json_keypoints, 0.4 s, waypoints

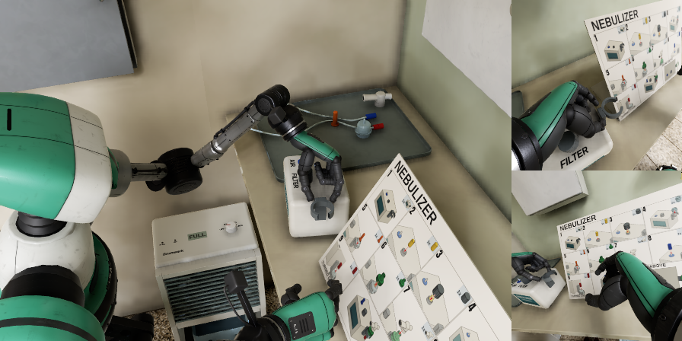R 500 -100 143, 26 81 -52, 96 -19 20, 28, tips 15 17 125, 15 76 125, 6 44 74, -10 40 66, -21 39 60. L 570 134 131, -14 -50 -86, -96 27 1, 16, tips 15 -26 124, 15 -72 125, 6 -43 74, -10 -40 66, -21 -39 59. Base. Camera 363 -643 867, 8 77 -64, 99 -15 -7
{"right": {"points": [468.3, -197.4, 205.2, 476.5, -95.2, 138.4, 523.0, -104.2, 147.8], "thumb": [15.0, 16.7, 124.6], "index": [15.2, 76.3, 125.3], "middle": [6.0, 43.8, 74.4], "ring": [-10.0, 40.1, 66.3], "little": [-21.2, 39.0, 59.8]}, "left": {"points": [587.6, 193.9, 233.8, 552.7, 139.4, 131.1, 587.8, 129.5, 130.9], "thumb": [14.7, -26.3, 123.6], "index": [15.1, -72.3, 125.1], "middle": [6.4, -43.3, 73.9], "ring": [-10.0, -39.9, 65.5], "little": [-21.3, -38.7, 59.1]}, "base": [0.0, 0.0, 0.000]}

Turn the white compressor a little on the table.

{"right": {"points": [468.2, -197.8, 205.4, 476.3, -95.6, 138.5, 523.2, -104.6, 148.1], "thumb": [15.0, 16.5, 124.6], "index": [15.0, 76.4, 125.3], "middle": [6.0, 43.9, 74.5], "ring": [-10.1, 40.1, 66.4], "little": [-20.5, 39.1, 59.9]}, "left": {"points": [580.1, 195.1, 233.6, 546.7, 138.8, 130.8, 587.4, 130.4, 130.6], "thumb": [15.2, -21.5, 124.6], "index": [15.0, -71.9, 125.1], "middle": [6.7, -43.9, 73.7], "ring": [-10.0, -39.9, 65.7], "little": [-21.2, -38.6, 59.1]}, "base": [-0.1, 0.0, 0.000]}
